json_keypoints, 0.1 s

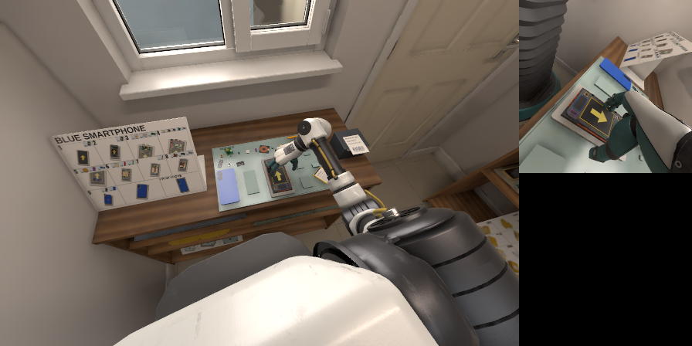R 414 -290 54, 1 0 -100, 17 99 0, 81, tips 15 -1 124, 24 95 125, 6 94 125, -10 40 66, -22 39 60. Base. Camera 65 -32 708, 49 -21 -85, -39 -92 1
{"arm": {"points": [412.8, -289.9, 173.7, 406.1, -340.0, 53.7, 422.9, -240.6, 53.6], "thumb": [14.8, -1.3, 124.2], "index": [23.7, 94.7, 125.5], "middle": [6.2, 94.4, 125.5], "ring": [-10.0, 40.2, 65.6], "little": [-21.6, 39.1, 59.6]}, "base": [0.0, 0.0, 0.000]}

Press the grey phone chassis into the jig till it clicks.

{"arm": {"points": [410.7, -310.8, 174.1, 402.6, -361.2, 54.3, 419.5, -261.7, 53.8], "thumb": [14.8, -0.8, 124.2], "index": [23.7, 94.9, 125.1], "middle": [6.1, 94.6, 125.2], "ring": [-10.0, 40.2, 66.0], "little": [-21.4, 39.2, 59.8]}}
